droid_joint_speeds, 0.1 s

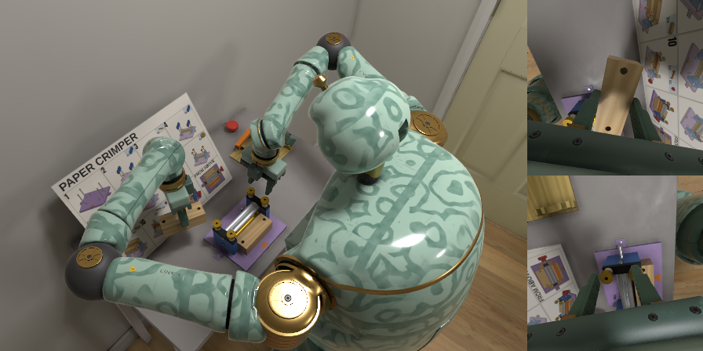R joints 109 26 -105 126 112 -92 35, 379 -71 133, 10 1 -99, -99 -4 -10, 47. L joints 104 33 -98 104 129 -106 -13, 467 137 148, -7 3 -100, 90 -43 -8, 43. Torso joints 286. Base. Camera -38 448 996, 39 -50 -78, -78 -62 1

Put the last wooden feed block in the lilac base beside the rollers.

[-0.26, 0.47, 0.04, -0.41, -0.15, 0.02, -0.99, 0.73, -0.02, -0.62, -0.16, -0.33, 0.05, 0.24, 0.81, 0.71, 0.000, 0.000, 0.000, 0.00]
